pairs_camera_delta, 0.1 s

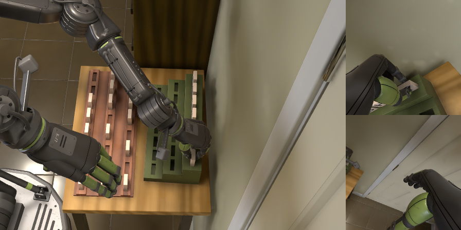R -158 97 819, -6 55 83, 99 14 -2, 96, tips 15 -12 123, 21 106 124, 4 106 125, -13 107 122, -28 104 102. L 57 108 1271, -3 54 84, -100 0 -3, 0, tips 15 -35 124, 17 -56 126, 6 -44 64, -10 -42 56, -22 -41 51. Base. Camera 1235, 6 -55 -83

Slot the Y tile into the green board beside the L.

R: position x=+0 y=+0 z=+0 rotation rx=+0.0 ry=+0.0 rz=+0.0 | L: position x=+0 y=+0 z=+0 thumb thumb_x=+1 thumb_y=-1 thumb_z=+0 index index_x=+0 index_y=+1 index_z=+0 middle middle_x=+0 middle_y=+0 middle_z=+0 ring ring_x=+0 ring_y=+0 ring_z=+0 little little_x=+0 little_y=+0 little_z=+0 | base forward=+0 left=+0 turn_left=+0.0
